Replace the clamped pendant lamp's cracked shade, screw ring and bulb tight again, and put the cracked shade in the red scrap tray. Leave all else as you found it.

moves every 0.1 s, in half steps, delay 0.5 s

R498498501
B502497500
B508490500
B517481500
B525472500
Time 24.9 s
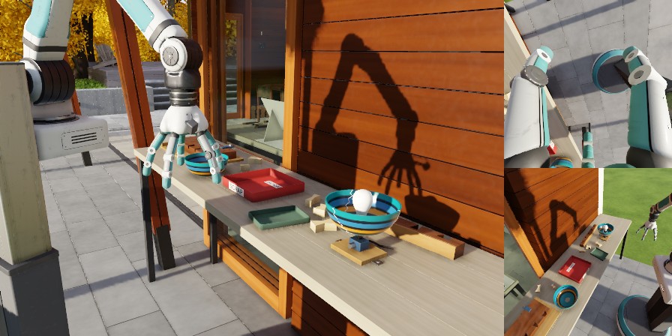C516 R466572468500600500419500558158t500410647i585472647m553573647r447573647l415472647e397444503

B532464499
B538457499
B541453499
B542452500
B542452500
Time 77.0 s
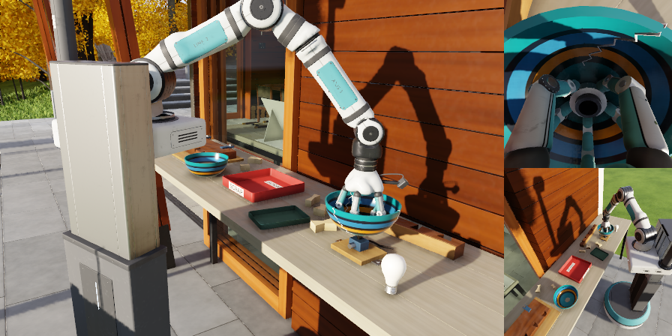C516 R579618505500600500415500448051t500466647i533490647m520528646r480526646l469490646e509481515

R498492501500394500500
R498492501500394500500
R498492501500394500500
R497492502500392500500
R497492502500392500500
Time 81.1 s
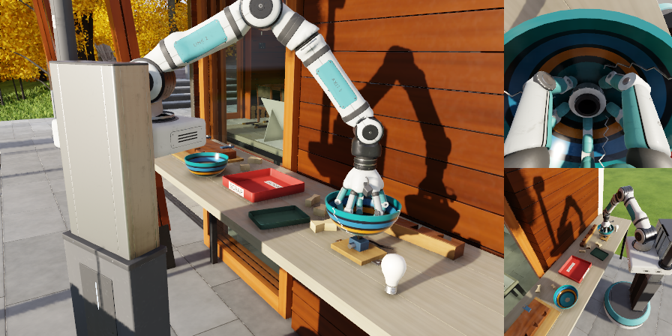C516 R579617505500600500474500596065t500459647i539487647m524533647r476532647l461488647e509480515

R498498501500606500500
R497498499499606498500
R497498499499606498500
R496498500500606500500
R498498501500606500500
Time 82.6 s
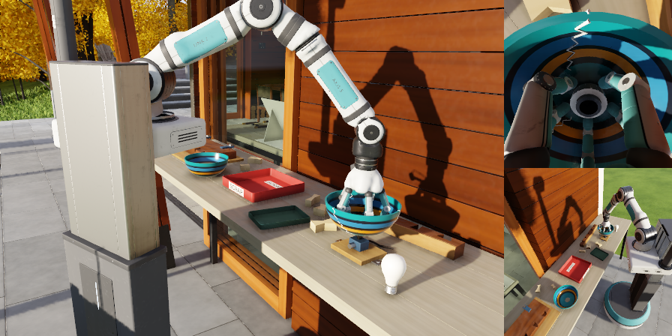C516 R579617506499600500544501410065t500460647i538487647m524533647r476532647l461488647e509481515

R497498499500606500500
R497498499500606500500
R497498499500606500500
R497496499500604500500
R496498500500578500500
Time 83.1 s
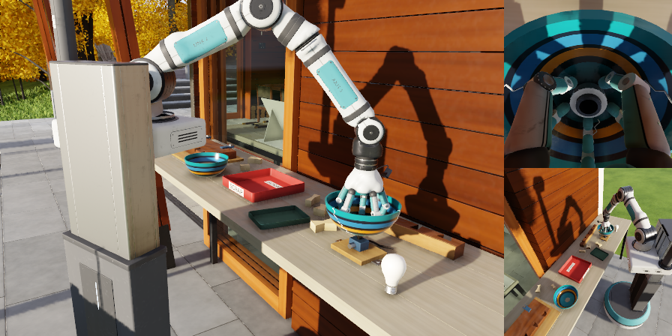C516 R579617506500600501450500413065t500460647i538487647m524533647r476532647l461488647e509481515

R497498502500536500500
R498498501
hold
R497498499499500498500
hold
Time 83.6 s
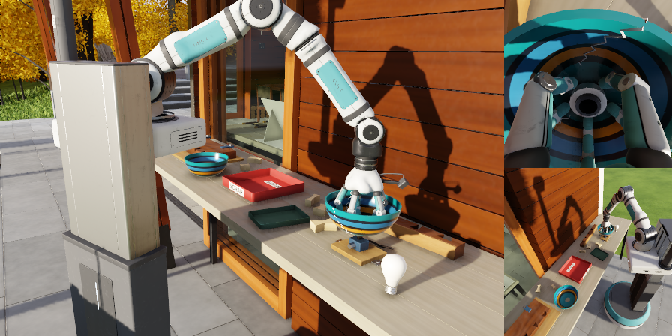C516 R579617505500600501401500486065t500460647i538487647m524533647r476532647l461488647e509481515

R497498499500500500500t500503500i498501500m498498500r501498500l503501500
Rt500506500i495502500m496495500r503495500l506502500
Rt500509500i492503500m494492500r505493500l509503500
Rt500507500i490503500m494491500r507492500l510503500
R496498500500498500500t500500499i499500500m499499500r501499500l506502500
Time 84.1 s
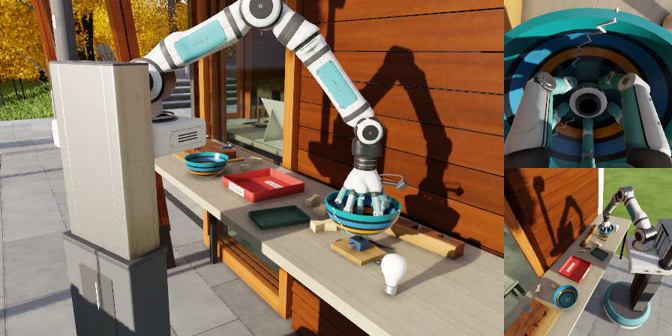C516 R579617506501600501401501490065t500460647i538487647m524533647r476532647l461488647e509480515

R496498500500496500500t500505498i494502497m496494497r504495497l506502497
R497498499500484500500t500511495i487504494m491488493r508490494l512504493
R497498499500448500500t500516494i480506491m487483491r512485492l518507491
R497494499500414500500
R498494501500398500500
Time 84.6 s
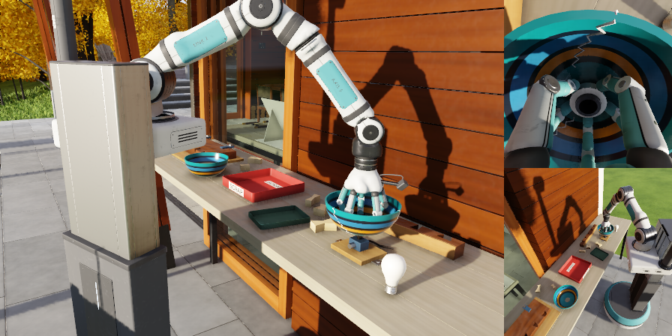C516 R579617505500600501401500489054t500464648i533489648m521528648r479528648l468489648e509480515

R498492501500394500500
R497492499500394500500
R497492499500394500500
R498492501502394499500
R498492501502394499500
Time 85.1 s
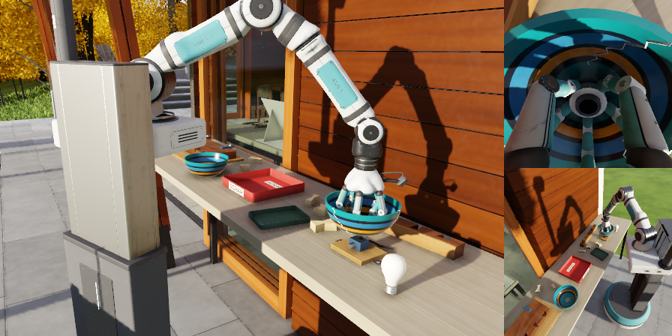C516 R579618505499600500421500439051t500466646i533490646m520527647r480527646l469490646e509481515

R498492501500394500500
R497492502500394500500
R497492502500394500500
R498492501502394499500
R498492501502394499500
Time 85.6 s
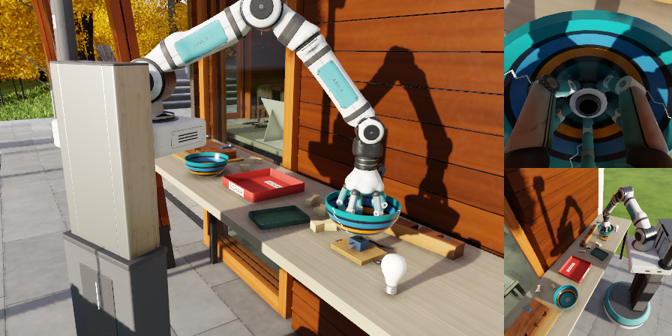C516 R579617505499600500507500400051t500466646i533490646m520528647r480527646l469490646e509481515

R497492502500394500500i481503492m489482491r513485492l518506492
R497492502500394500500
R497492502500394500500
R497492502500394500500
R497492502500392500500
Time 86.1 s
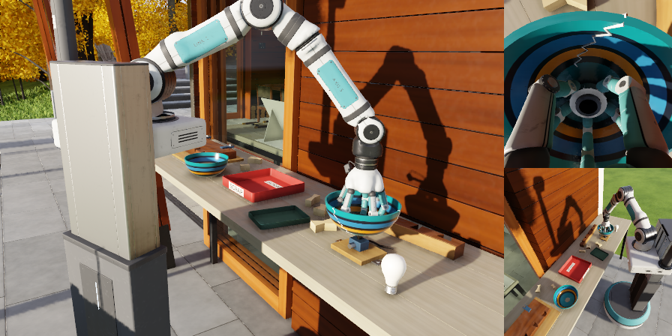C516 R579617505500600500587500450051t500467646i532490646m519528647r480527647l469490647e509480515

R497492502500392500500
R497492502500394500500
R497492502500394500500
R497492502500394500500
R497492502500394500500
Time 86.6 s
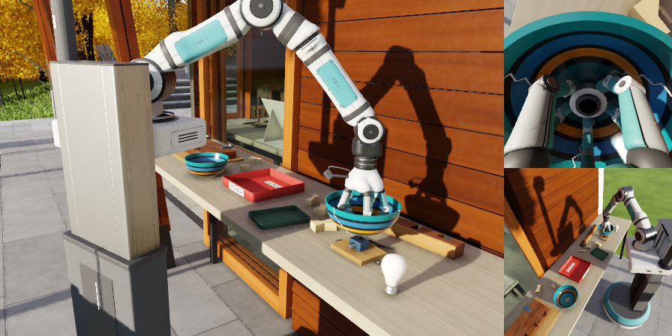C516 R579617505500600499589500545051t500466646i532490646m520528647r480527647l469490647e509480515

R496492500500394500500
R496492500500394500500
R496492500500394500500
R496492500500394500500
R496492500500394500500
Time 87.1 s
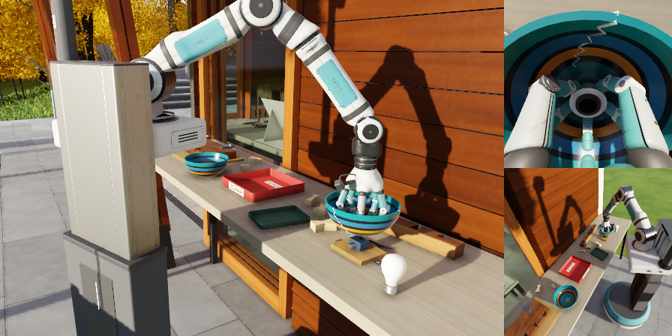C516 R579617505501600500512500599051t500466647i532490646m520527647r480527646l469490647e509480515

R496492500500396500500
R496492500500426500500
R496492500500468500500
hold
R496492500500500500500r513487492
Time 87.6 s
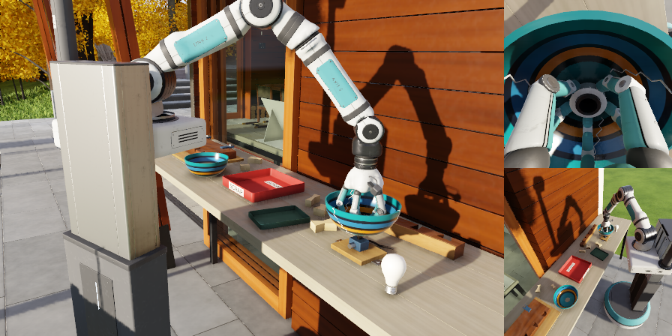C516 R579617505500600500424500565051t500466647i532490646m520527647r480527646l469490647e509480515

Rt500513495i483504493m489485492r512488493l516506493
R496494500t500506498i492502497m495493497r505494497l507503497
R496496500t500499500i500501500m499500500r499500500l499500500
Ri501500500m500501500
Rm500501500r500501500
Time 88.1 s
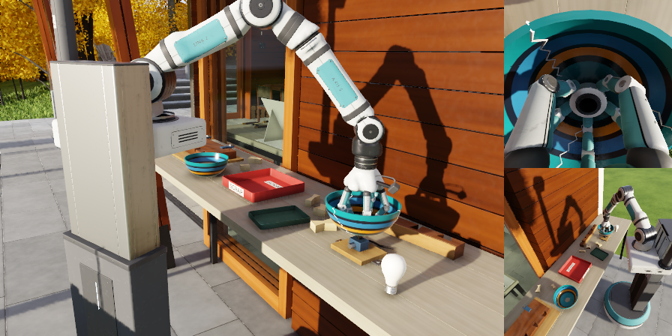C516 R579617506500600500407500537051t500466647i532489646m520527647r480527646l469490646e509480515

R497498499500504500500t500500499m500501500r500501500l499500500
R497498499500508500500t500499500i501500500m501501500r499502500l498500500
R497498499500534500500t500495500i505499500m503505500r497504500l494498500
R497498499500572500500t500495500r497504500l495498500
R497498499500594500500t500497500i503499500
R497498499500600500500m500501499
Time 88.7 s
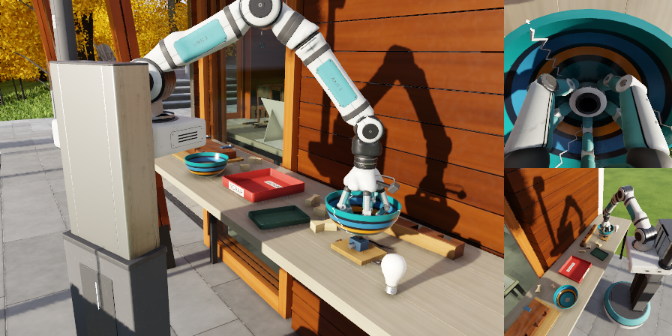C516 R579617506500600500407500537055t500463647i535489647m521528647r479528647l467489647e509480515

R497498499500602500500t500501500
R497498499500602500500
R498498501500602500500
R498498501500600500500
R498498501500600500500
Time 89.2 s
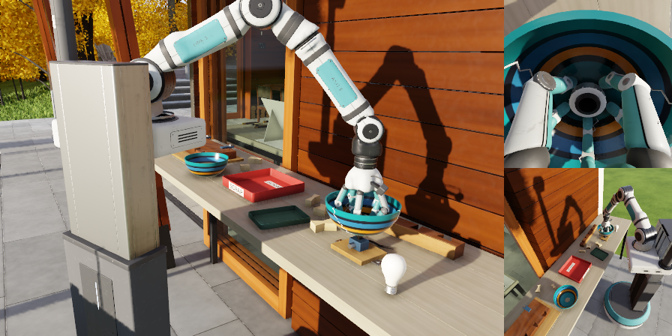C516 R579617505500600500440500580066t500459647i539488647m524533647r476532647l462487647e509480515

R497498499500600500500
R496498500500572500500
R496498500500532500500
hold
hold
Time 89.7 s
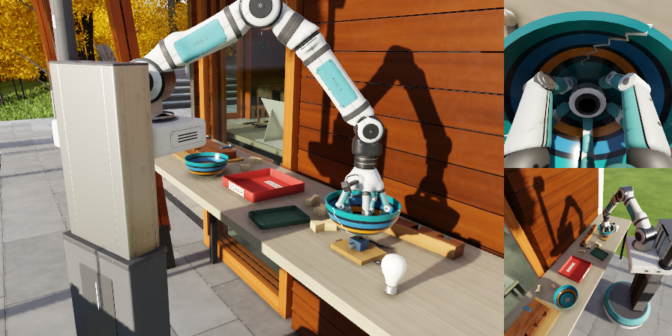C516 R579617506500600500529500596065t500459647i539487647m524533646r476532647l461487647e509480515

Rt500501500i499500500r501499500l501501500
Rt500505500i495501500m498497500r503496500l505502500
Rt500508500i492503500m496494500r505494500l508503500
R497496499500498500500t500510500i490503500m494492500r506492500l510503500
R497496499500496500500t500506500i494502500m494491500r501499500l501500500
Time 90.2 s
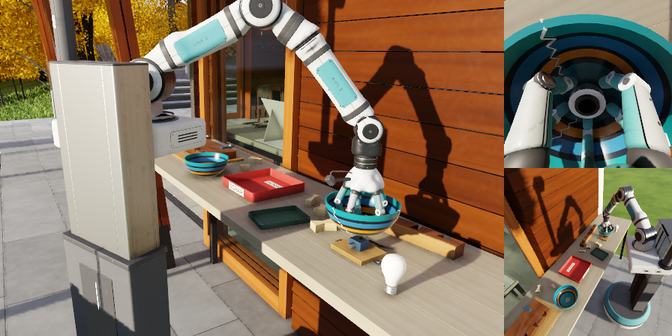C516 R579617506500600500565500576065t500460647i539487647m524533646r476532647l461487647e509480515

R498498501500488500500t500502499i497501499m500499500r502497499l504501499
R498498501500454500500t500507497i491503496m496494497r506491496l511504496
R498496501499418498500t500512495i484505493m492488494r511485493l518506493
R498496501499402498500t500516493i480506491m489485492r513482491l522508490
R498494501500400500500
R498492501500400500500t500515494
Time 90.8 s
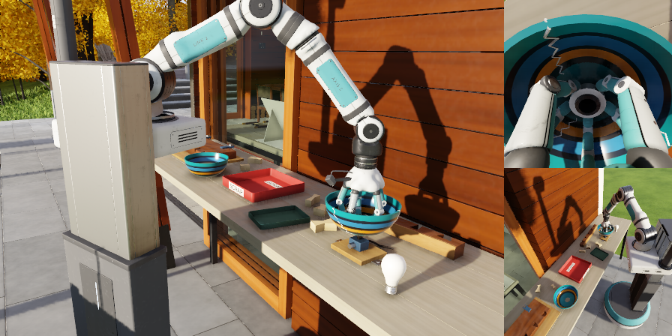C516 R579617505500600500564500577053t500466648i533490648m520528648r479529648l465489648e509480515

R498492501500398500500l520508491
R498492501500398500500
R498492501500398500500
R497492502500398500500
R497492502502406499500
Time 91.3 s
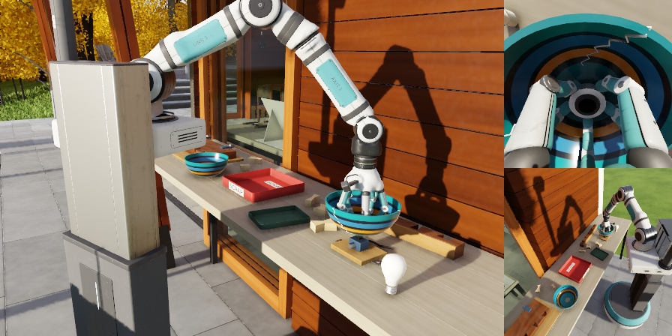C516 R579617505500600500492500600051t500467647i532490647m519527646r480528647l467489647e509480515

R497494502502442499500
R498498501500478500500
hold
hold
R498482501
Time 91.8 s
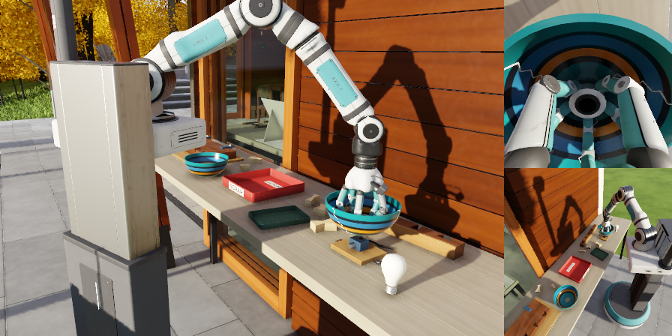C516 R579616505500600500415500552051t500467647i532490647m519527646r480528647l467489647e509479515

R497464502
R490442503
R477430509500504500500
R445424520500512500500
R412428532500520500500m490485492r510482491
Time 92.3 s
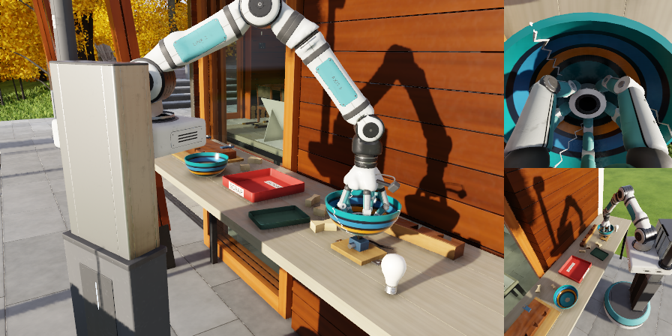C516 R579616505500600500407500537051t500467647i532490647m519527646r480528647l467489647e508479515

R387444540500524500500
R377468543501524502500
R375500544501524502500
R382530543501524502500
R403568535501524502500
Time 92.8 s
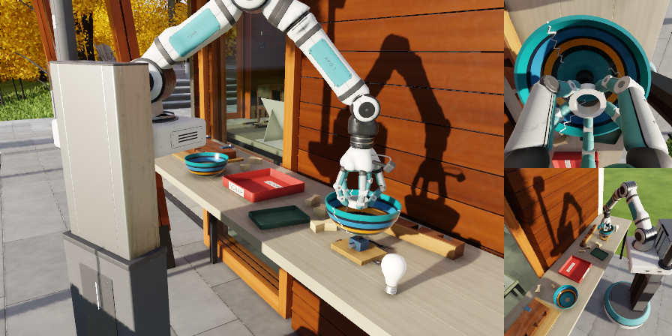C516 R571600509501600500409501542051t500467647i531490647m519527646r480528647l467489647e496463518

R430598527501522502500
R460618514501516502500
R482624506500510500500
R496612500
R498590501
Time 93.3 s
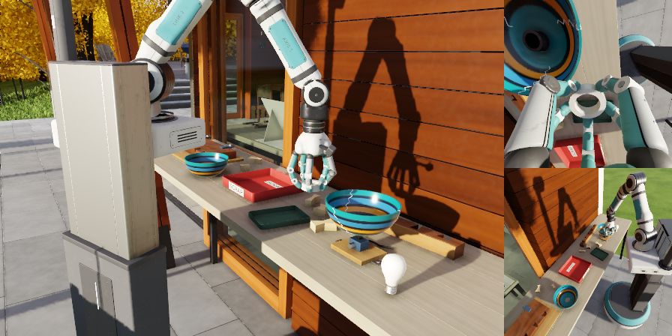C516 R540599520501600500421501561051t500467647i531490647m519527646r480528647l467489647e483452523

R500562500
R497540499
R497518499
hold
hold
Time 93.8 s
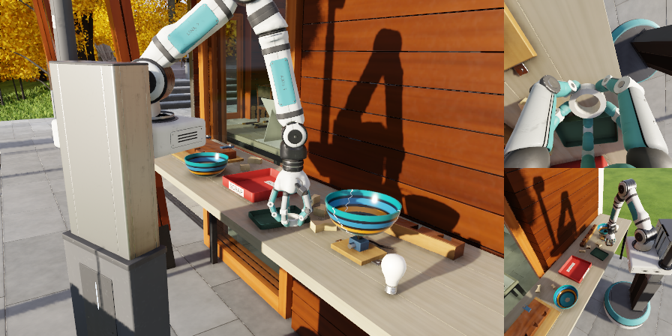C516 R533629523500600500428500569051t500467647i531490647m519527646r480528647l467489647e503471523

R497498499
hold
hold
hold
R499500498
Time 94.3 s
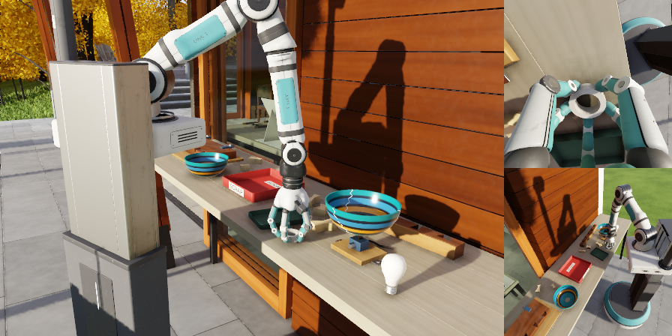C516 R533637523501600500428500569051t500467647i531490647m519527646r480528647l467489647e507475523

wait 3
R497500499
R497504499i481507491r509482492
R498508501
R498508501
R498508501
R497508499
R497498499
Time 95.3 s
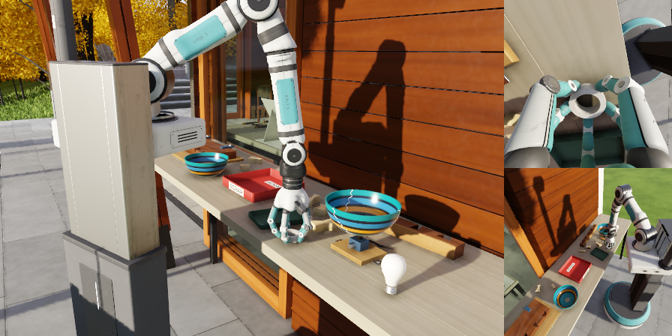C516 R533637522500600500428500569051t500467647i531490647m519527646r480528647l467489647e507476523

hold
hold
hold
hold
hold
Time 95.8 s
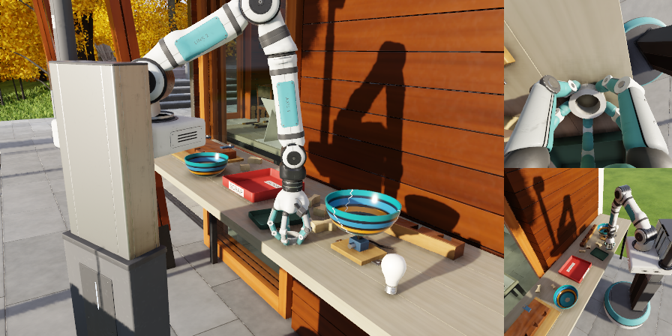C516 R533639523501600500428500569051t500467647i531490646m519527646r480528647l467489647e508477523

Rt500511496i486504494m493488495r508486494l515506494
Rt500504499i495501499m497496499r503495499l505502499
Rt500499500i500500501m500501500r499500500l499500500
Ri501500500
Rm500500499r500500499
R500496500t500499499i501500499m501500499r500500499l500500499
R500480500t500497500i503499500m502502500r499502500l498499500
R497462499t500493500i507498500m505506501r496505500l494498500
R497434499t500491500i509497500m506508501r495507500l492498500
R497410499t500490500i510497500m507509501r494508500l491497500
R497386499t500490500i510496500m507509500r494509500l490497500
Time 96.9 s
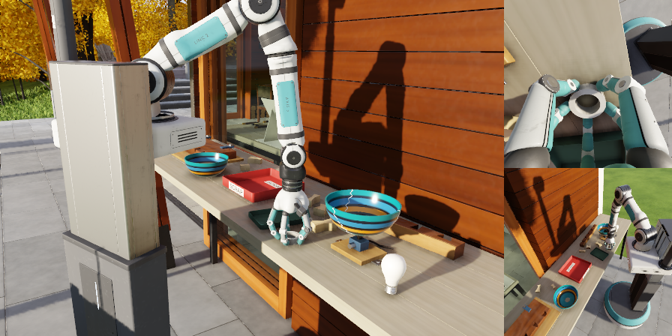C516 R533639523500600500428500569055t500465647i533489647m520529646r478529647l465488647e508477523

R497372499499500503500t500490500i510496500m507509500r494509500l490497500
R498366501t500489500i511496500m507509500r493509500l489497500
R506370499t500489500i511497500m507509500r493509500l489497500
R541394483501504502500t500489500i511497500m507510500r493509500l489496500
R583422468501508502500t500489500i511497500m507510500r493510500l489496500
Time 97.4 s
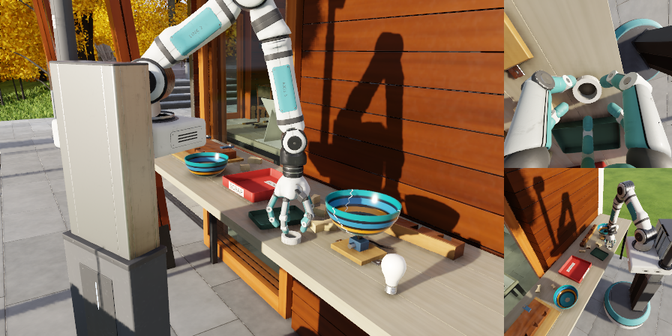C516 R533623522501600500428500569076t500454647i544486647m527538647r473537647l456486647e495462524

R612454458501510502500t500489499i511496499m507509499r493510499l489496499
R624478454500510500500t500489499i511496499m507509499r493509499l489497499
R624498454500508500500t500489500i511496500m507509500r494509500l489497499
R617510455499506498500t500491501i511496500m507509500r494509500l489497500
R598522462499506498500t500492501i511497500m506509500r494509500l489496500
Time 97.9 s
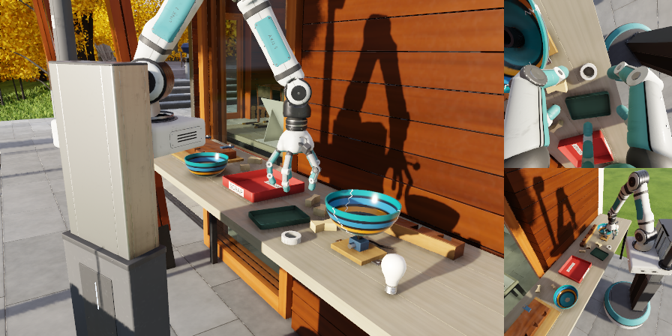C516 R538591520500600500429500571111t500437647i560481647m538552647r463551647l440481647e477448523

R574530471t500492501i510497500m505508500r494508500l490496500
R544532484l494498500
R519528493t500495499
R505516497
hold
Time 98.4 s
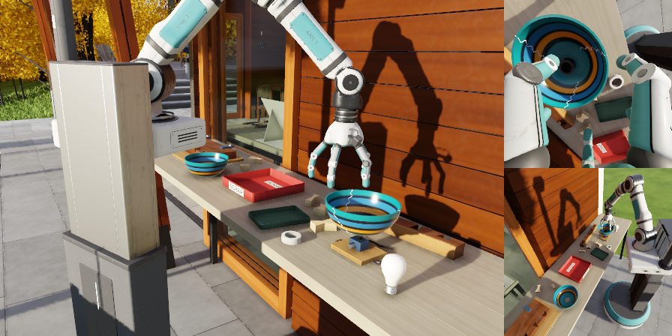C516 R570588509499600500435499576147t500419647i577475647m549567647r452566647l422475647e495462518

hold
hold
Rt500498499i501499499m501501499r499502499l498499499
Rt500491495i509497495m505507495r495508495l491497495
Rt500481488i518494489m511515489r489516489l482494489
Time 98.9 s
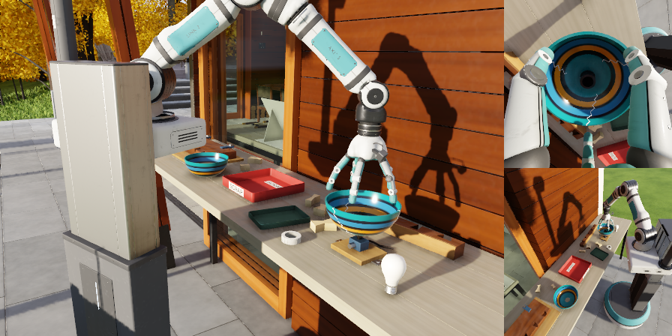C516 R579595505499600500436500576158t500411647i586472647m553573647r447573647l414472647e501468516

Rt500477484i523493485m514519485r486519485l477493485
Rt500482486i519494486m512516486r488516486l481494486
Rt500491492r493509491
hold
hold
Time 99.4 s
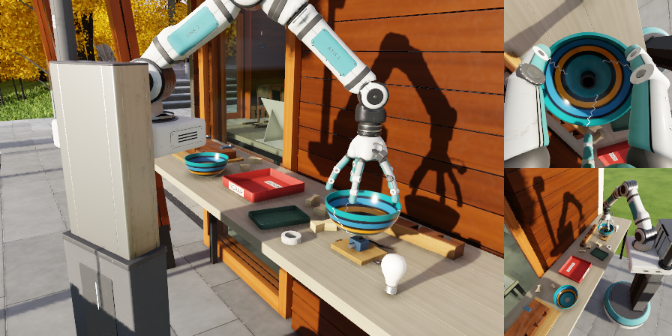C516 R579595505500600500436500576158t500401641i594469642m558580642r442580642l406469642e501468516

hold
R496518500
R496538500
R497548499
R500546500
R497540499
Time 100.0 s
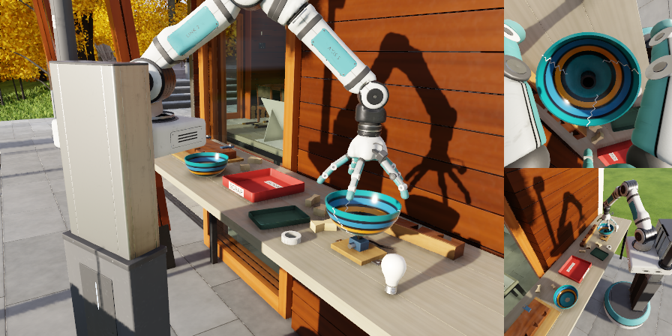C516 R579595505500600500436500576158t500383627i612464629m569595629r431595629l387464628e501468516

R496528500
R496514500
hold
hold
hold
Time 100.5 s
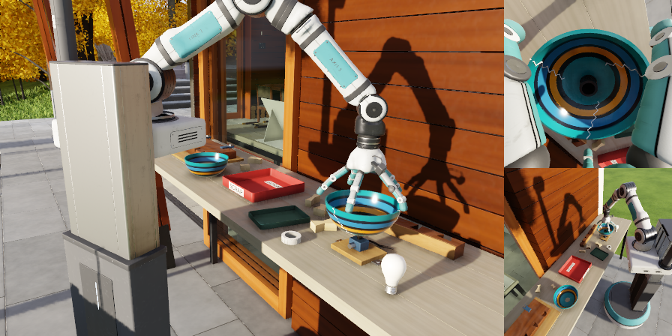C516 R579606505499600500436500576158t500383627i612464629m569595629r431595629l387464628e505475515

Rt500504503i496501503m498497503r502497503l504501503
Rt500507506i492502505m495493505r505493505l508502505
Rt500510508i489503507m493491507r507491507l511503507
R498498501t500510508i489504507m493490507r507490507l511504507
Rt500511508i501500500m502503498r499501499l499500500
Rt500503501i496502503m497496503r502497503l504502503
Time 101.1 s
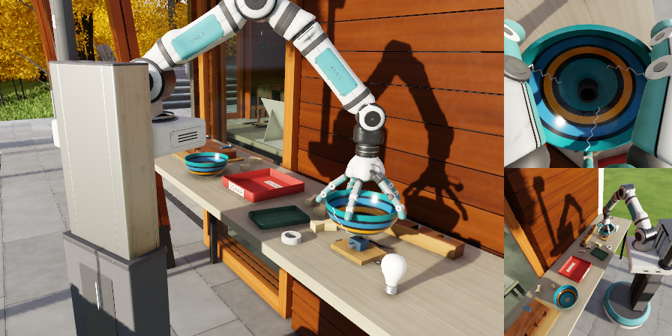C516 R579609505500600500436500576158t500384628i612464629m569595630r431595629l388464629e506476515

R497500499t500506503i489504507m492489508r507490507l511503507
Rt500508503i483505509m488482511r512483510l517505509
Rt500508504m489484510r511485509
Ri486506508m490486509l514506508
R497498499r509488508
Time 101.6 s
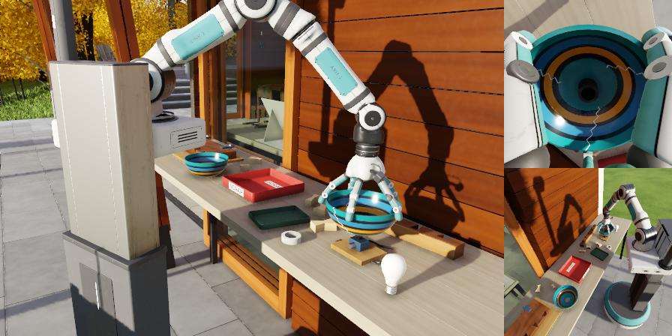C516 R579609505500600500436500576158t500393636i605466634m565591633r435590633l395466634e506475515

R496484500
R496468500
R498454501
R498446504
R489436518500498500500
